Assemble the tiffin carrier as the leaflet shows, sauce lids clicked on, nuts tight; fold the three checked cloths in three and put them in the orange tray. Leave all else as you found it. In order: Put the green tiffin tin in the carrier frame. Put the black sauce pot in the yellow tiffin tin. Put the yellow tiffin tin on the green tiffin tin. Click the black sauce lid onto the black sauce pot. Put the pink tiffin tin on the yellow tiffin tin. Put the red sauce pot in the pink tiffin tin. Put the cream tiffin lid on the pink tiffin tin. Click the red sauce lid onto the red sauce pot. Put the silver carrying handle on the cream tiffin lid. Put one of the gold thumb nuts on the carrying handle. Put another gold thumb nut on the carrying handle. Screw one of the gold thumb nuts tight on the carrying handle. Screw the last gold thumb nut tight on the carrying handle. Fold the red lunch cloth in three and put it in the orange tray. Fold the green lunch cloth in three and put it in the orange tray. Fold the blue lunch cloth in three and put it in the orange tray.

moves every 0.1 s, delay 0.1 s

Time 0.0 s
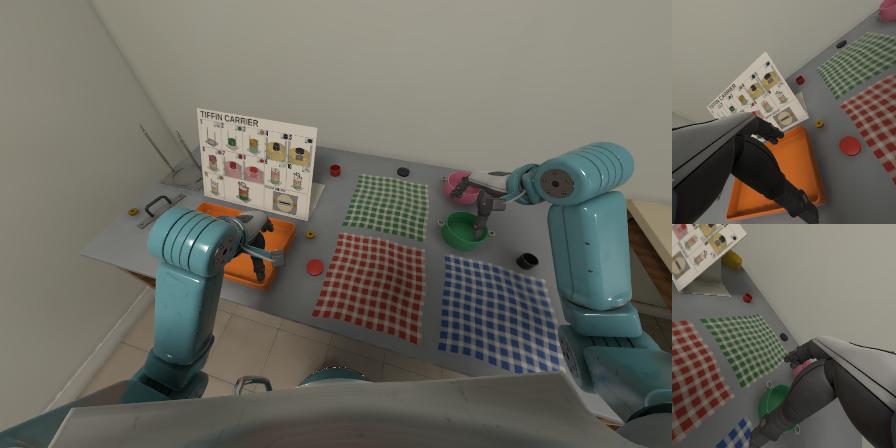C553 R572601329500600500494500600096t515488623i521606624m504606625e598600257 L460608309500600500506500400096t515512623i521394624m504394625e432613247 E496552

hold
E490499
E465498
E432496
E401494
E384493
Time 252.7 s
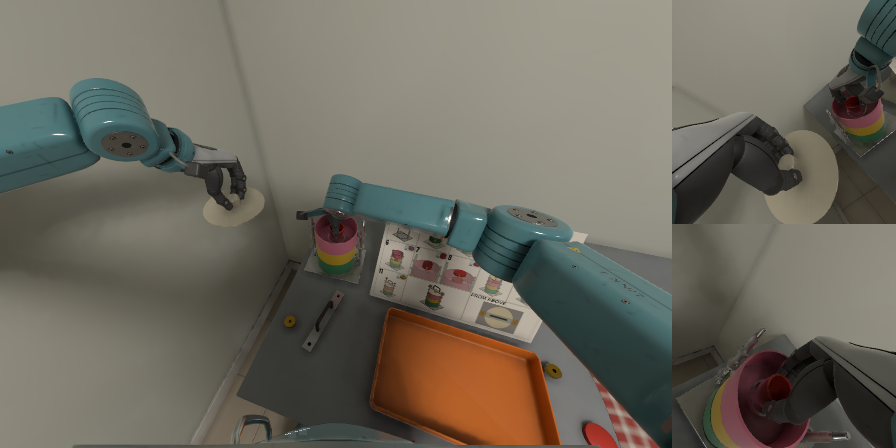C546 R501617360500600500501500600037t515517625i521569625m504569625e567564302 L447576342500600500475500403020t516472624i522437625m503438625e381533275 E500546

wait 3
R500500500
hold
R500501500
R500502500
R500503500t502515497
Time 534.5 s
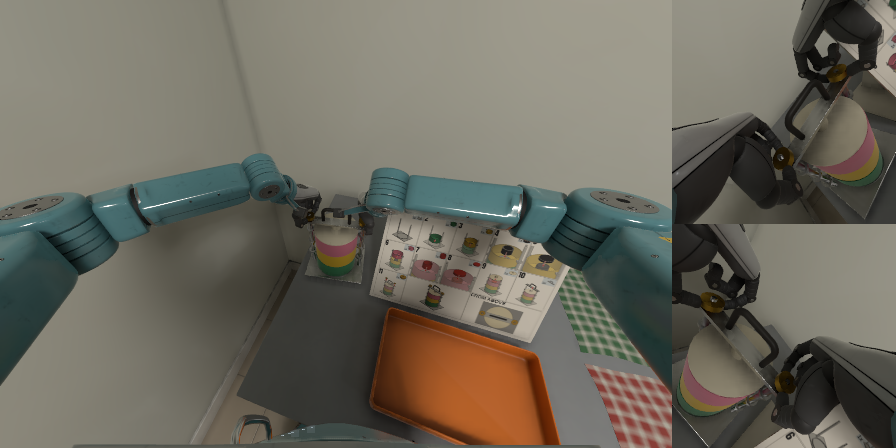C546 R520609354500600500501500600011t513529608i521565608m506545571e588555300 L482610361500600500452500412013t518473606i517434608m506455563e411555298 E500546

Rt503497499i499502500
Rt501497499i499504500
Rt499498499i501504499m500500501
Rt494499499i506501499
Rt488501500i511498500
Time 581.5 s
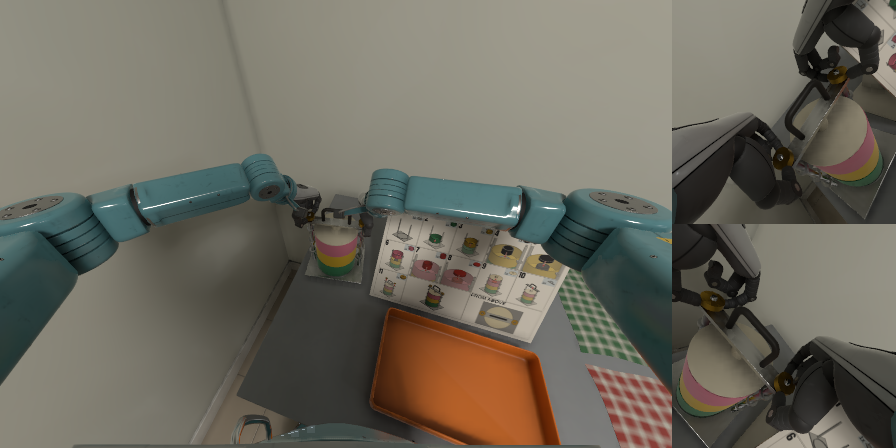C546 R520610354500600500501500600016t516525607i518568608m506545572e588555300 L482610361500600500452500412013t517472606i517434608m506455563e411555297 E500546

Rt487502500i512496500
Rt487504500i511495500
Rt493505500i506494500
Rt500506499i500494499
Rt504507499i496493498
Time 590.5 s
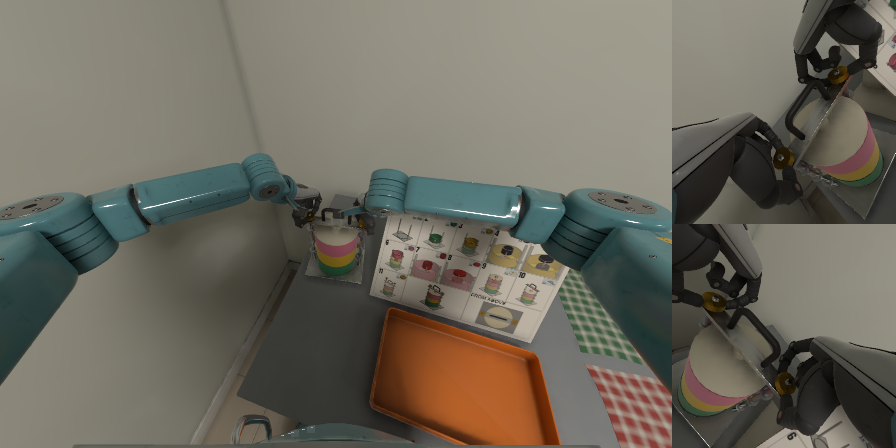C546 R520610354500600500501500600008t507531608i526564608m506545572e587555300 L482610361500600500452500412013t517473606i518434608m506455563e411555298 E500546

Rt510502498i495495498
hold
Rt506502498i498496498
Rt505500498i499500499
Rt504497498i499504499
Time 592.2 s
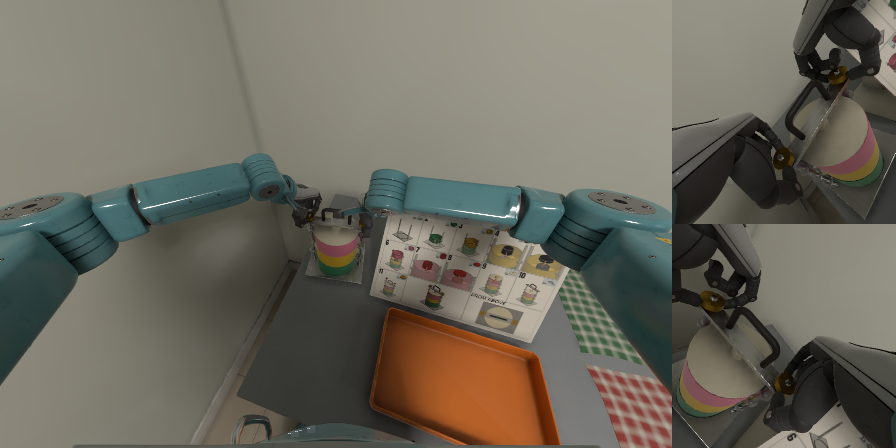C546 R520610354500600500501500600016t517524607i518566608m506544574e587555300 L482610361500600500452500412013t517473606i517434608m506455563e411555297 E500546

Ri500499499
Rt500503499i500497498m500500498
Rt500504499m500500497
Rt500504499i500496499m500500497
Rm500500497
Rt500502499i500497499m500500497
Rt500501499m500500497
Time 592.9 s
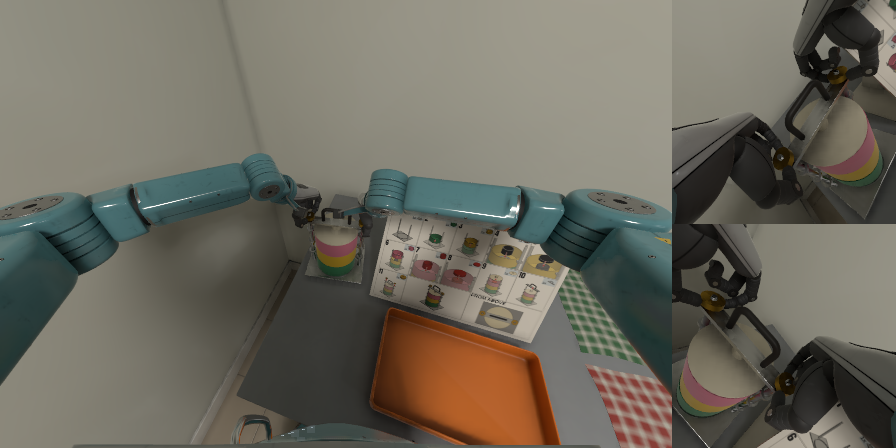C546 R520610354500600500501500600013t517526607i517565608m506544571e587555300 L482610361500600500452500412013t517473606i517434608m506455563e411555297 E500546

Rm500500497
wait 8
Rt500502499i500499499m500500501
Rt500498500i500504500m500500502
Rt499497500i501505500m500500503
Rt495498500i506503500m500500503
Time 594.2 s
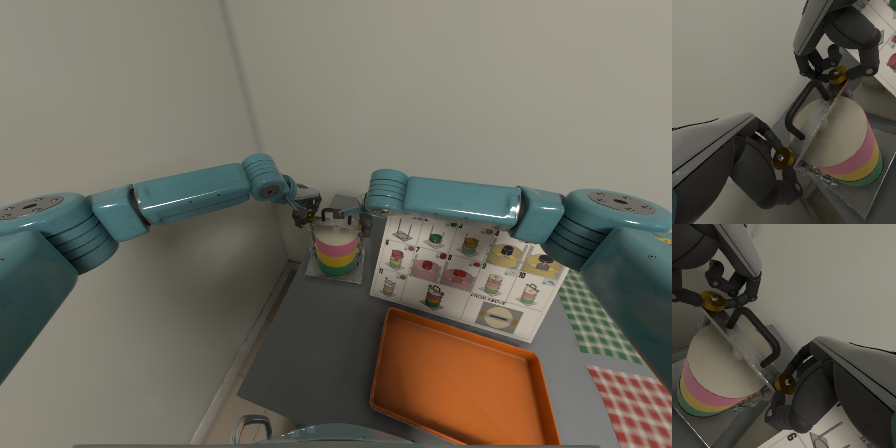C546 R520610354500600500501500600015t517525606i517568608m506544568e587555300 L482610361500600500452500412013t517473606i517434608m506455563e411555297 E500546

Rt490500500i510499500m500500503
Rt487502500i512496500
Rt490503500i508495500m500500502
Rt496505500i503495500
Rt502507499i498493499m500500502
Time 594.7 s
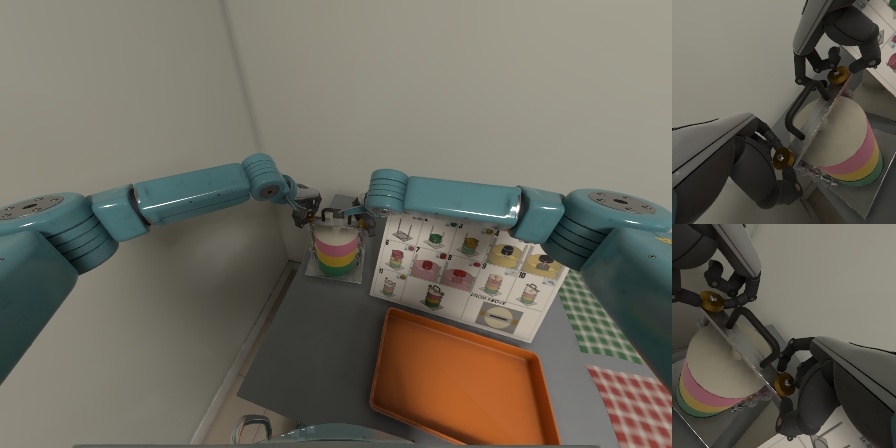C546 R520610354500600500501500600014t503526606i531566608m506544572e587555300 L482610361500600500452500412013t517473606i517434608m506455563e411555297 E500546

Rt504508499i496493498
Rt505505499
Rt505504499i497497499
Rt506503499i496497499
Rt506503499i495497499
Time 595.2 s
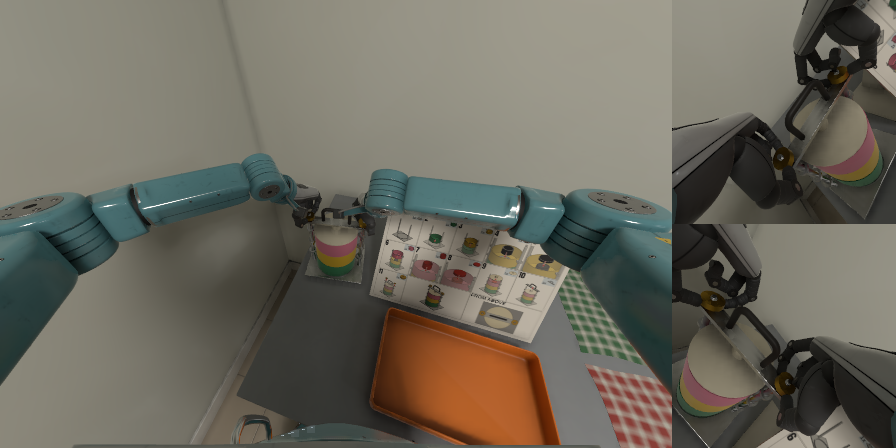C546 R520610354500600500501500600008t506530607i528562608m506544574e587555300 L482610361500600500452500412013t517473606i517434608m506455563e411555297 E500546

Rt507502498i494497498
Rt508501498i494497498m500501501
Rt509501498i494496498
Rt509501498
Rt508502498i497496498
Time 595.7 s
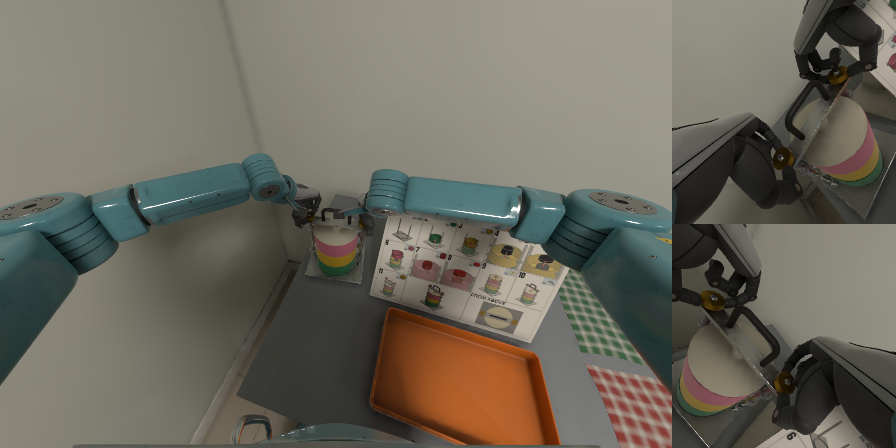C546 R520610354500600500501500600011t511529607i520565608m506544575e588555300 L482610361500600500452500412013t517473606i517434608m506455563e411555297 E500546

Rt505497499i498501499
Rt504495499i499504499
Rt503495499i500504499
Rt498497500i503503500
Rt492500500i508500500
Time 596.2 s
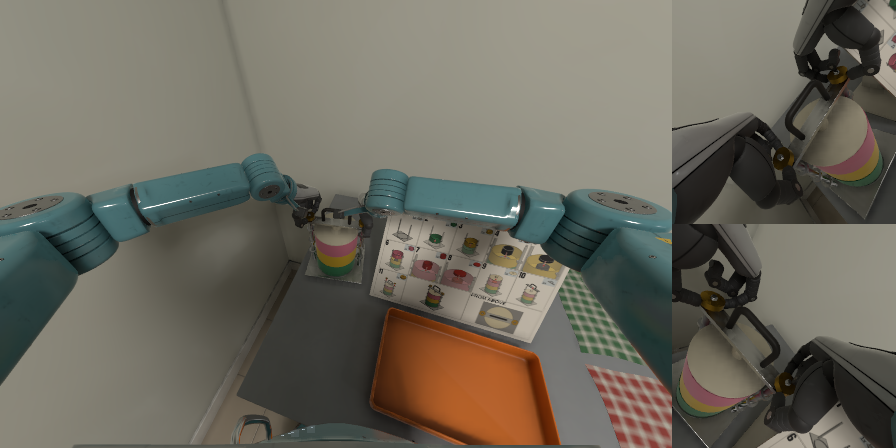C546 R520610354500600500501500600018t517523606i518569607m506544575e588555300 L482610361500600500452500412013t517473606i517434608m506455563e411555297 E500546

Rt488502500i512497500
Rt489503500i511496500
Rt494504500i505495500
Rt500506500i500494500
Rt503508499i496493499
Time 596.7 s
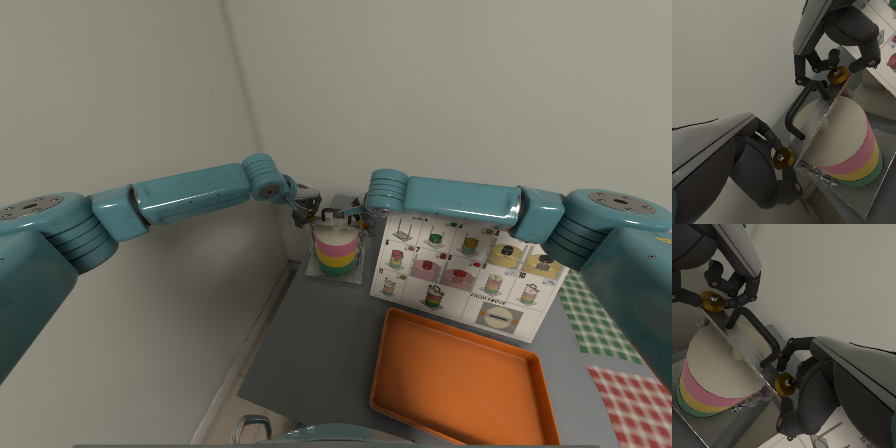C546 R520610354500600500501500600013t503526606i531565608m506544575e587555300 L482610361500600500452500412013t517473606i517434608m506455563e411555297 E500546

Rt505506499i496494498
Ri497496499
Rt505504499i497497499
Rt506503499i496497499
Rt507502498i495498498
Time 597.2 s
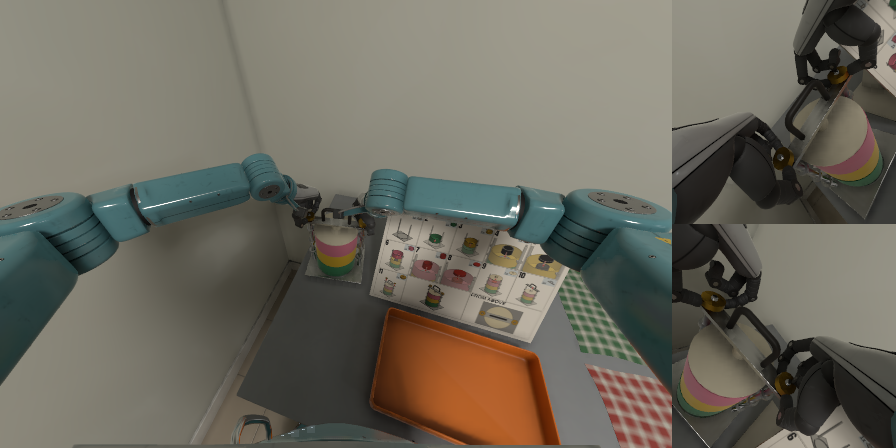C546 R520610354500600500501500600008t506530607i528563608m506544575e587555300 L482610361500600500452500412013t517473606i517434608m506455563e411555297 E500546

Rt508501498i494497498
Rt509501498i494497498
Rt509501498i495496498
Rt508502498i496496498
Rt505497499i497500499
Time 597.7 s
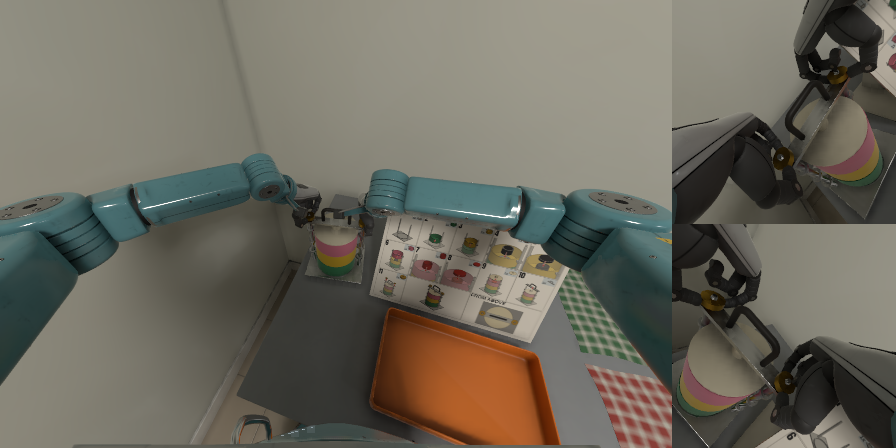C546 R520610354500600500501500600011t513529607i520565608m506544575e588555300 L482610361500600500452500412013t517473606i517434608m506455563e411555297 E500546

Rt504496499i498503499
Rt503495500i499505500
Rt500497500i501504500
Rt494499500i506501500
Rt489501500i510498500
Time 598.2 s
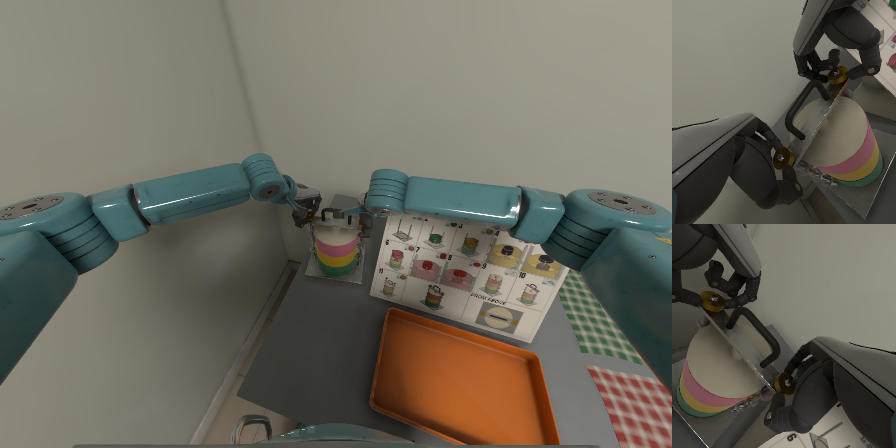C546 R520610354500600500501500600019t516523607i518570608m506544575e587555300 L482610361500600500452500412013t517473606i517434608m506455563e411555297 E500546

Rt488503500i512496500
Rt492504500i508495500
Rt498505499i502494499
Rt502507499i497493499
Rt504507499i496493498
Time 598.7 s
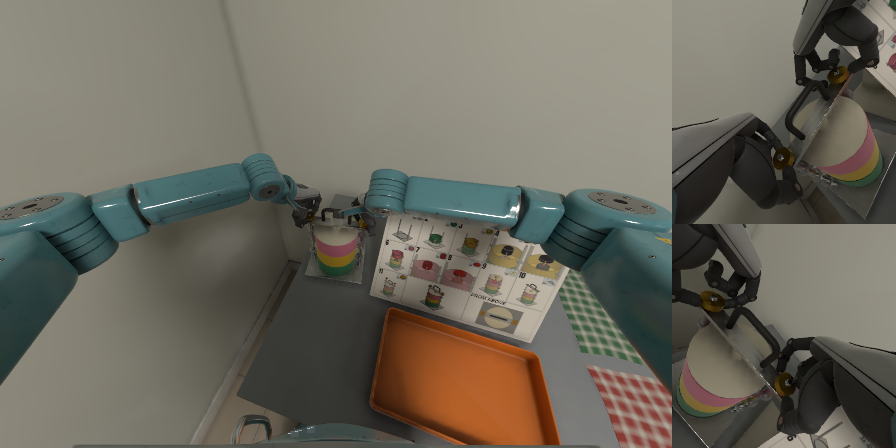C546 R520610354500600500501500600011t504528606i530564607m506544575e587555300 L482610361500600500452500412013t517473606i517434608m506455563e411555297 E500546

Rt505505500
Rt505504499i497497499
Rt506503499i496497499
Rt506503498i495498498
Rt507502498i494497498
